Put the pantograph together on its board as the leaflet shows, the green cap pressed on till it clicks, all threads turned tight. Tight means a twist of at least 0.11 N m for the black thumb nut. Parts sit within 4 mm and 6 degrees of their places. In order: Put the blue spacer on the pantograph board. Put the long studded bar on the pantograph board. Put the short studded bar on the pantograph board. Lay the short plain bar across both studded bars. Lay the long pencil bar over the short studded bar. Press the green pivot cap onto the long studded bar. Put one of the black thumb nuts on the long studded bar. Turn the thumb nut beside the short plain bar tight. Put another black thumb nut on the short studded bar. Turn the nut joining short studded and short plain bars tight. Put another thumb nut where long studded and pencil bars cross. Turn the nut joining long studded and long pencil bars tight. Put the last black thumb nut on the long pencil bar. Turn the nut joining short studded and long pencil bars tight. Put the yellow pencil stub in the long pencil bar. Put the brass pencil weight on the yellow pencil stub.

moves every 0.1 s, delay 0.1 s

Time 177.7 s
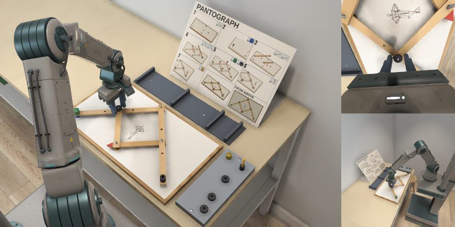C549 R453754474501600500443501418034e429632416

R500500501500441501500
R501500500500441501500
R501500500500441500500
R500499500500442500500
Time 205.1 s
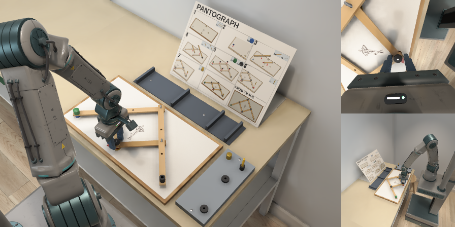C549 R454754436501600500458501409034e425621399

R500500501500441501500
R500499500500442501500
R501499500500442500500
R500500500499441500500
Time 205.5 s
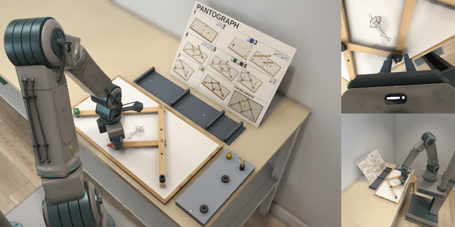C549 R454754436501600500544500410034e434618398

R500500500499441500500
R500500500500441500500
R500500500500442500500
R500500500500442500500e512500498
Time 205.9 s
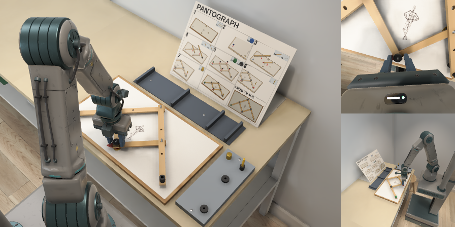C549 R454754436501600500598499478034e442618397

R499500500500441500500
R499500500500441500500
R500500500500441500500
R500500500499441500500
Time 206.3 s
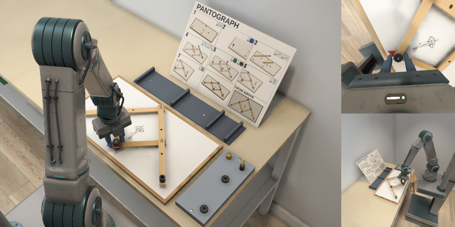C549 R454754437501600500578499562034e448617396

R500500499499442500500
R500500499500442500500
R500500499500441500500
R500500500500441500500
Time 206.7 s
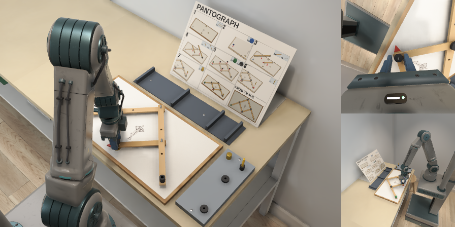C549 R454754436501600500501500600034e455618395

R500500500500441501500e515502498
R500500500500441501500
R500500500500443500500
R501500500500453500500
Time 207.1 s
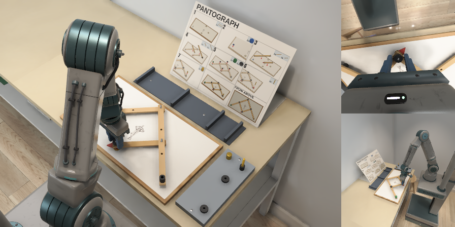C549 R454754436501600500422501563034e462619394

R500500499500464500500
R500500499500473500500
R500500500500480500479
R500500500500490500500
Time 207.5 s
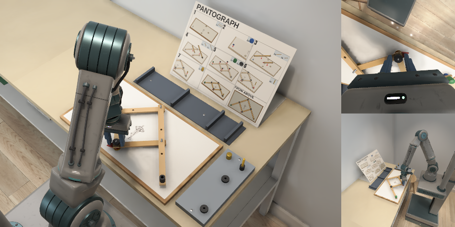C549 R454754436501600500401501516034e467620393

R500500500
R500500500500500500500
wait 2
R500500500500519500500
R500501500500538500500
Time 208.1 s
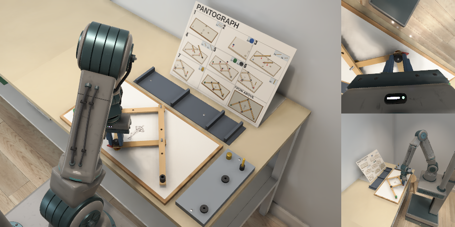C549 R454754436501600500401501511023e468620393

R500501500500548500500
R500501500500553500500
R500501500500556500500
R500501500500557500500
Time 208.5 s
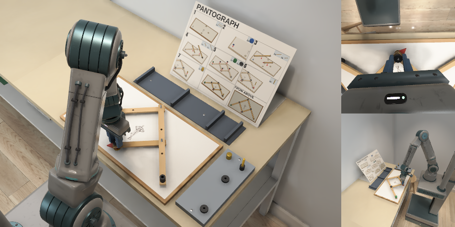C549 R454754436501600500429501570023e462619394

R501501500500557500500
R501501500500556500500
R501501500500556500500
R501501500500557500500
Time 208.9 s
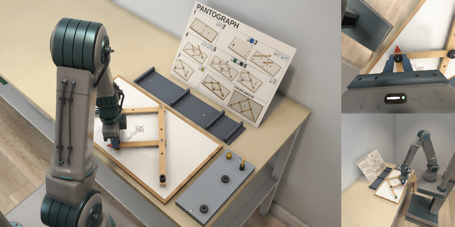C549 R454754437500600500507500600023e456618395

R501501499500557500500
R501501499499556500500e481500504
R501501499499556500500
R501501499500556499500
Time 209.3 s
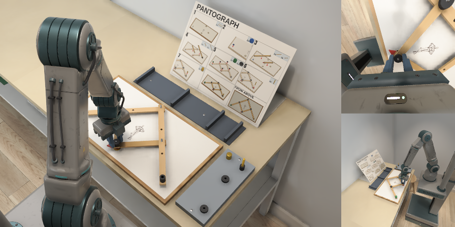C549 R454754437500600500580500560023e449617396

R501501499500556500500
R501501499500556500500
R501501499499557500500
R501501499499557500500
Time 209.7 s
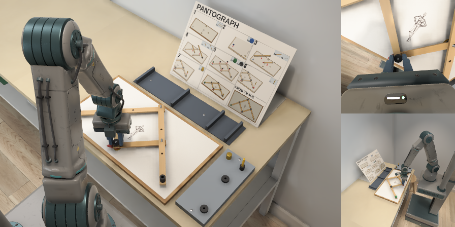C549 R454754437500600501598500480023e442618396

R500501499500556500500
R500501499500556499500
R500501499500556500500
R500501499500556500500
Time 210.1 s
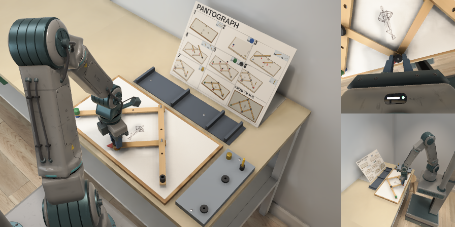C549 R454754437501600500549500413023e435618398

R500501499500556500500
R500501500500556500500e477507505
R500501500500556500500
R500501500500555499500
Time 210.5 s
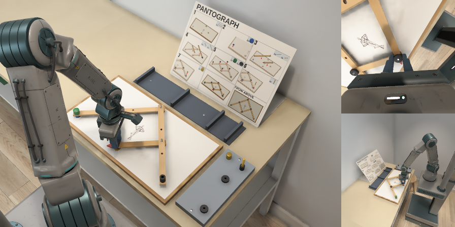C549 R454754436500600500466500406023e427620399

R500501500500549500500
R500501500500541500500
R500501500500532499500
R500501499500523500500
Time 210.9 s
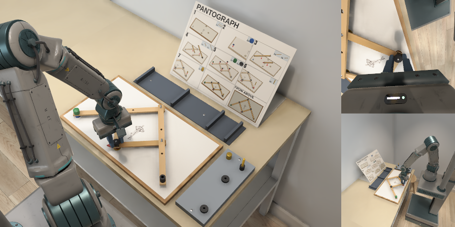C549 R454754436500600500412500453023e419623400

R500501499500513500500
hold
hold
R500501500500501500510
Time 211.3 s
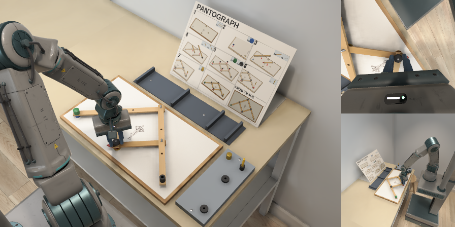C549 R454754436501600500404501472023e416624400

hold
hold
hold
R501499499
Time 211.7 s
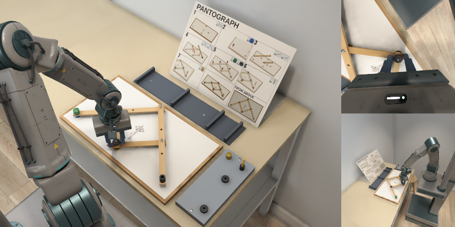C549 R454754436501600500404501473033e416624401

R503491499500498500500
R507483497500495500500
R519482492500487500500
R532486487500479500500
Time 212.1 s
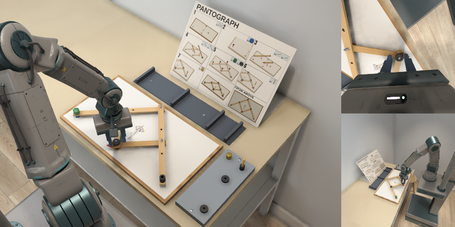C549 R455750436501600500405501470033e417622397

R543492484500473500500
R548497481500469500503
R550499480499468500500
R551499480500468500500
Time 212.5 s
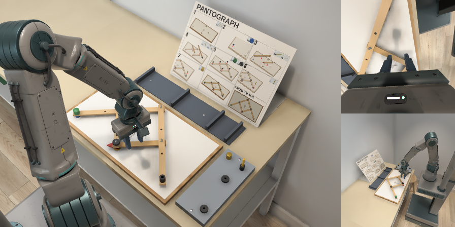C549 R472746429500600501423501436036e432617395

R550500480500467500500
R551500479500467500500
R551500480500467500500
R551500480500467500500
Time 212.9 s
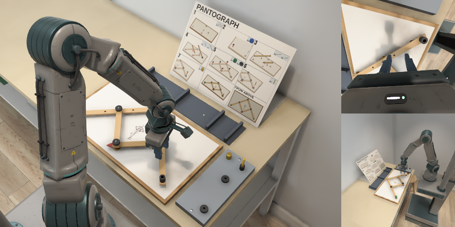C549 R495746421500600500463500407036e449617395

R550500480500468499500e533506501
R550500479500468499503e532507499
R551501480499467499500
R550501480499468500500
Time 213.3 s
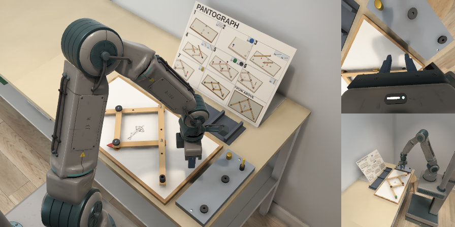C549 R517746412500600500511500401038e464620395

R546503482500471500500
R539505484500474500500
R527509489500482499500
R515511494500490499500
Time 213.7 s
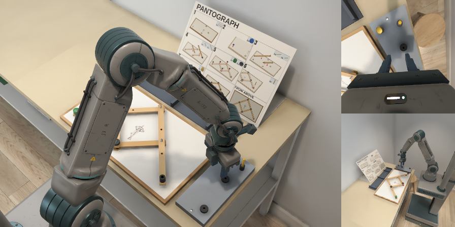C549 R537748404499600499553500415039e479624392

R506507498
R501502499500499500500
hold
hold
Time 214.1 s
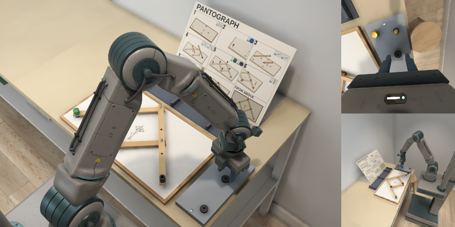C549 R541751402500600499560499420039e483626392

R500507500
R500515500
R500516500
R499512500
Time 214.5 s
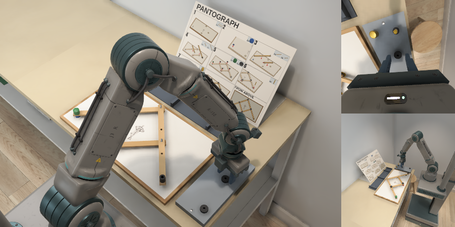C549 R541754402500600499560499420039e485628393

R499508500
R500505500
hold
hold
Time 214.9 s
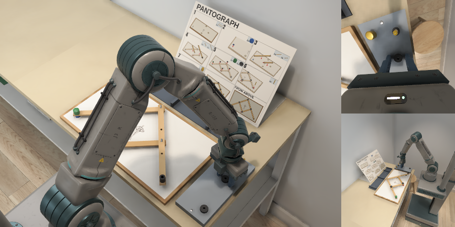C549 R541758402500600499560499420039e487630394

R500500500501500500473
hold
R500500500500500500500
hold
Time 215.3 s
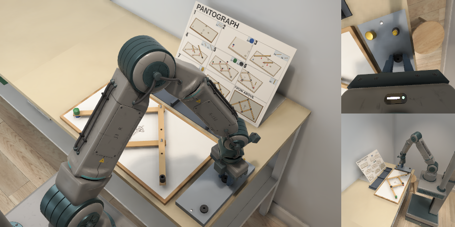C549 R541758402500600500560500420023e488630394

hold
hold
R500486500
R499473502500498500500
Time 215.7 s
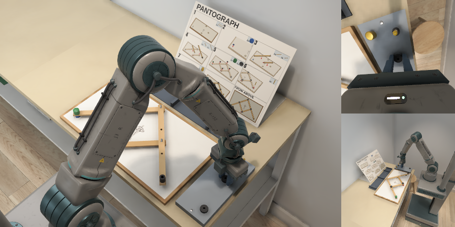C549 R541758402500600500560500420023e488630394

R495471508500489500500
R489476516500477500500
R482484527500462500500
R477490534500450500500
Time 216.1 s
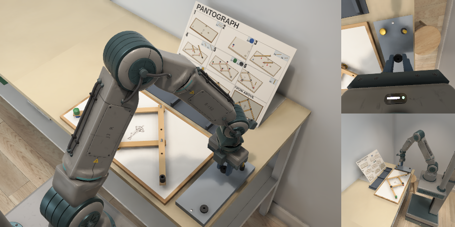C549 R538747406500600500573500432023e480624390

R475496537500445500500
R474499538500445500500e493498504
R474500538500445500500e495500506
R474500538500445500500e497501505
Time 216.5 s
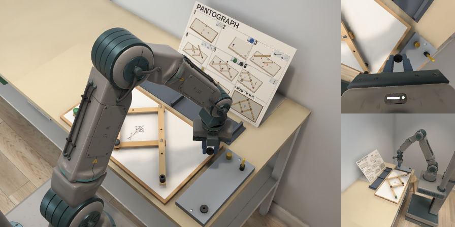C549 R528744421500600500600500505023e476622390

R475500537501445501500e500502504
R474500537501445501500
R474500538500445500500
R475500538500445500500
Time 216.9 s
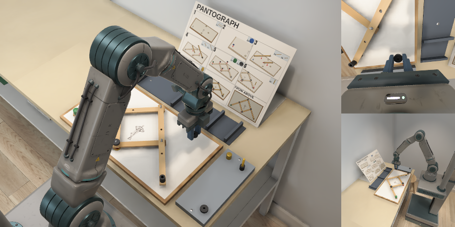C549 R516744438500600499563501578023e476623392

R474500538501445500500
R474500537501445500500
R474500537501444500500
R475501538500444500500
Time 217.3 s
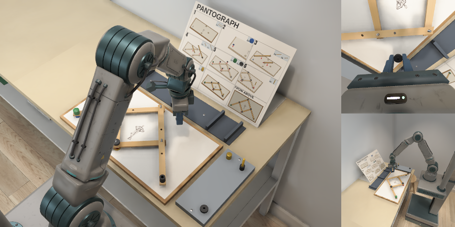C549 R505744454501600499484501599023e478626396

R475502537500446500500e506514517
R476503535501449500500e505515517
R481506527501460500500
R489508517501474500500
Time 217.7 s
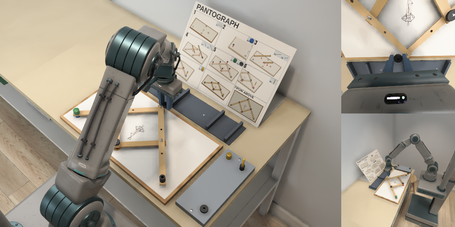C549 R494745470501600499417501556023e480632403

R495505508500487500500
R498502502
hold
hold
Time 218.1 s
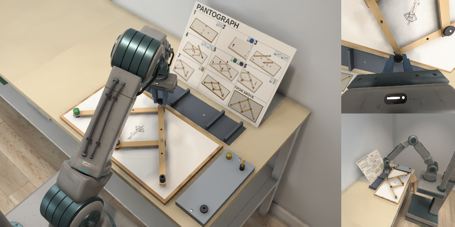C549 R490747475501600500406501533023e482635406

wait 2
R500501500
R500503500
R501505501
R501506500
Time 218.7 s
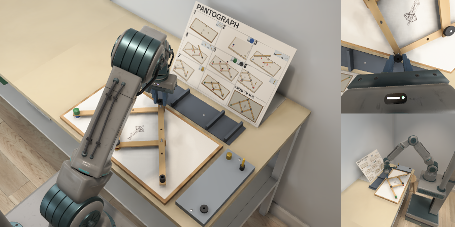C549 R490748475501600500406501534023e482635407

R500506500e506504501
R500505500e508504500
R500505500
R499505500
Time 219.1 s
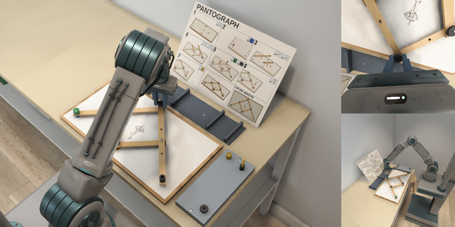C549 R491751475501600499406501534023e484637407

R500500500
hold
hold
hold
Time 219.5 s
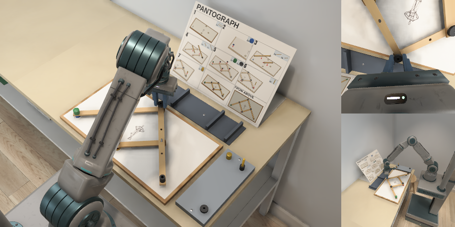C549 R491751475501600500406501534023e485637407

hold
hold
R500498500
R500497500
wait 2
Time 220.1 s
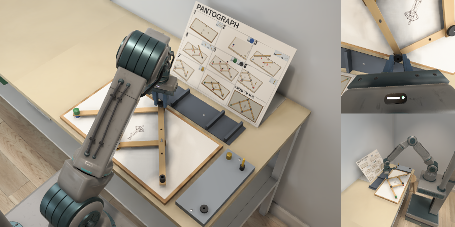C549 R491750475501600500406501534023e484637407

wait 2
R499500500
R499501500
R500503500
R500505500
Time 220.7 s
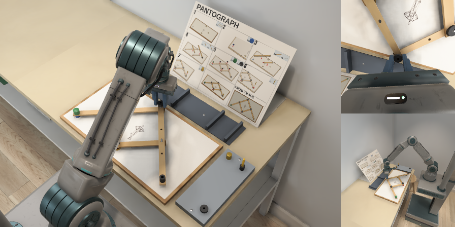C549 R490751475501600500406501534023e484637407

R500506500
R500507500
R500506500
R500504499
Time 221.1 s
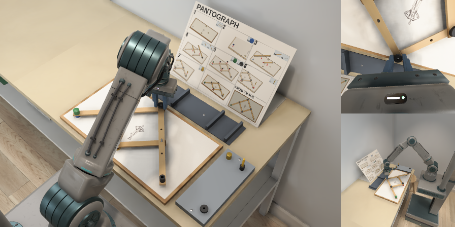C549 R490753476501600500406501534023e485638408

R500500500
hold
hold
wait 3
R500500499500518500500
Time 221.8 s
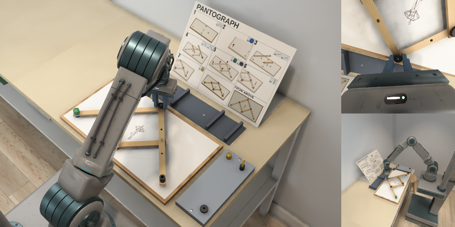C549 R490753476501600500406501534023e485638409

R500500500500538500500
R500501500500550500500
R500501500500556500500
R500501500500558500500
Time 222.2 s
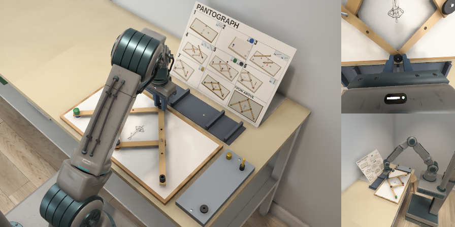C549 R490753475501600499432501573023e481637410

R500501500500559500500
R500501500500559500500
R501501500500559500500e478498510
R501501500500559500500
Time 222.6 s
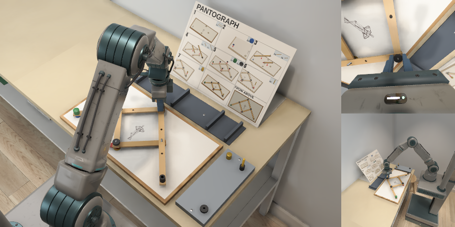C549 R490753476501600500514500599023e473635413

R501501500500559499500
R501501500500559500500
R501501500500559500500
R501502500499559499500
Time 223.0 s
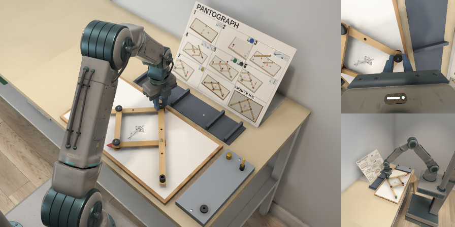C549 R490753476500600500586500551023e464635417

R501502500499559500500
R501502499500559500500
R501502499500559499500
R501502499500559499500e477506510
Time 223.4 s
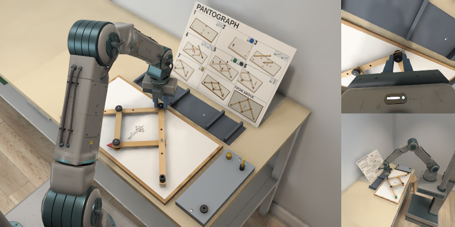C549 R490753476500600500594500465023e456636420

R500502499500559499500
R500502499500559500500
R500502499500558500500
R500502499499558500500
